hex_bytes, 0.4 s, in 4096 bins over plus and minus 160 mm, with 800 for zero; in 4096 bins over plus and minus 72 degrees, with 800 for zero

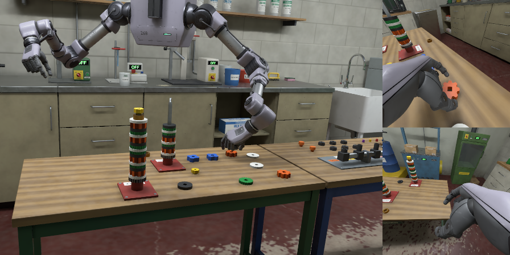R -595 170 1479, 45 89 4, 0 5 -100, 40, tips 15 9 124, 24 84 126, 5 43 74, -11 40 66, -27 38 59. L 208 457 1512, -2 89 46, 99 -4 14, 41, tips 15 -8 124, 24 -84 126, 5 -44 74, -11 -40 66, -27 -37 59. Base. Camera 493, 1 24 97, 100 -6 0

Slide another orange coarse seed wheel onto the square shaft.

80080080080080080096A80080080080080080080080080080080080080080080078A7F98D7800800800A7E7FE7CC8007F4859800800800800800800800800800800800800800
